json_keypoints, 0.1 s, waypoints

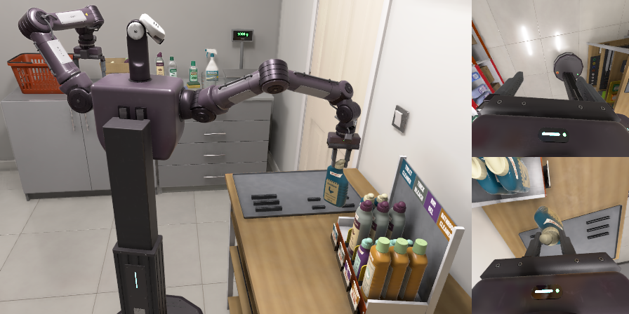R 84 -746 287, 0 0 -100, -5 100 0, 35. L 414 355 480, 0 0 -100, 0 -100 0, 110. Base. Camera -1242 -466 959, 89 8 -45, 10 -99 3
{"right": {"points": [84.7, -746.0, 406.8, 85.6, -773.6, 286.9, 82.9, -718.4, 286.8]}, "left": {"points": [414.0, 355.3, 599.9, 413.7, 290.3, 480.0, 413.7, 420.3, 479.9]}, "base": [0.0, 0.0, 0.000]}

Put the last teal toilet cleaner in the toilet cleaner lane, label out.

{"right": {"points": [41.4, -754.1, 412.8, 36.0, -779.8, 292.9, 46.0, -729.0, 292.8]}, "left": {"points": [413.2, 355.5, 600.1, 413.1, 290.4, 480.2, 413.1, 420.4, 480.0]}, "base": [0.1, -0.1, 0.000]}
